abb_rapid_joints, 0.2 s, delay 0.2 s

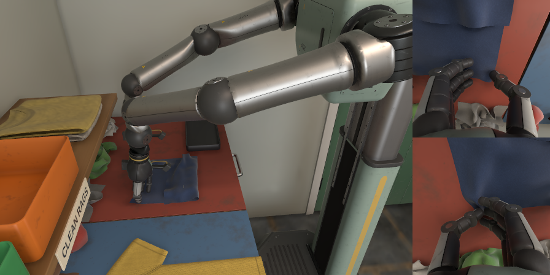R joints 76 4 -111 33 -65 12 37, 662 -136 816, 0 4 -100, 5 100 4, 0, tips 0 -5 141, 23 4 143, 0 11 145, -23 2 143. L joints 75 3 -102 44 -64 -6 38, 654 43 822, 12 -4 -99, 8 100 -3, 29, tips 0 25 145, 23 -23 147, 0 -22 147, -23 -23 147. Torso joints 811. Base. Camera 477 799 1511, -5 -84 -54, -100 8 -3
T_ROB_R: MoveAbsJ [76.4,4.4,-110.9,33.1,-64.9,11.6,36.8], vmax, fine, tool0;
T_ROB_R: g_MoveTo 0.0;
T_ROB_R: Set_thumb [0.0,-4.7,141.1];
T_ROB_R: Set_index [23.0,4.0,143.4];
T_ROB_R: Set_middle [0.0,11.5,144.9];
T_ROB_R: Set_ring [-23.0,2.2,143.1];
T_ROB_L: MoveAbsJ [74.7,2.6,-101.7,44.5,-63.7,-5.6,38.3], vmax, fine, tool0;
T_ROB_L: g_MoveTo 29.3;
T_ROB_L: Set_thumb [0.0,24.5,145.1];
T_ROB_L: Set_index [23.0,-23.0,146.5];
T_ROB_L: Set_middle [0.0,-22.5,146.7];
T_ROB_L: Set_ring [-23.0,-23.0,146.7];
Set_torso [810.6];
Set_base [0.0,0.0,0.0];

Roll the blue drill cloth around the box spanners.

T_ROB_R: MoveAbsJ [76.0,3.7,-111.4,31.9,-64.7,12.0,36.6], vmax, fine, tool0;
T_ROB_R: Set_thumb [0.0,3.1,137.0];
T_ROB_R: Set_index [23.0,3.9,143.1];
T_ROB_R: Set_middle [0.0,3.4,142.7];
T_ROB_R: Set_ring [-23.0,2.1,143.1];
T_ROB_L: MoveAbsJ [74.3,2.0,-102.0,43.2,-63.3,-5.2,37.7], vmax, fine, tool0;
T_ROB_L: g_MoveTo 29.4;
T_ROB_L: Set_thumb [0.0,24.9,145.1];
T_ROB_L: Set_index [23.0,-23.2,146.5];
T_ROB_L: Set_middle [0.0,-22.0,146.7];
T_ROB_L: Set_ring [-23.0,-23.3,146.7];
Set_base [0.2,-0.1,0.0];
